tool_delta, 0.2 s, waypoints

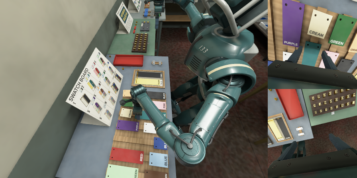R 149 427 950, 0 100 0, 13 0 99, 110. L -4 671 337, 0 100 0, 13 0 99, 66. Base. Camera 1515, -4 79 61, 100 5 0

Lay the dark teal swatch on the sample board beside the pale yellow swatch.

R500500500501500499500 L501500513500500500500 B500500500
